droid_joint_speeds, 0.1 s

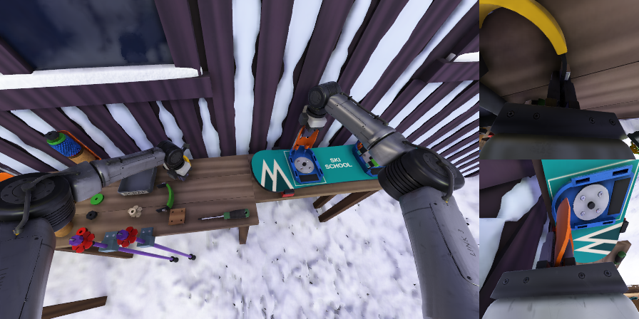R joints 82 34 -78 55 81 -92 -69, 679 -336 174, 0 0 -100, -100 0 0, 9. L joints 87 27 -118 71 97 -61 13, 616 207 19, 0 0 -100, -50 -87 0, 4. Torso joints 302. Base. Head -6 55. Camera 232 -8 661, 57 -6 -82, -11 -99 0

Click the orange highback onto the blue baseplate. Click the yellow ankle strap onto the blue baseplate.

[-0.04, 0.01, -0.01, 0.00, -0.05, 0.06, -0.05, 1.00, 0.00, -0.01, 0.00, 0.00, 0.00, 0.00, 0.01, 1.00, 0.001, 0.000, 0.000, 0.00, 0.00, 0.00]
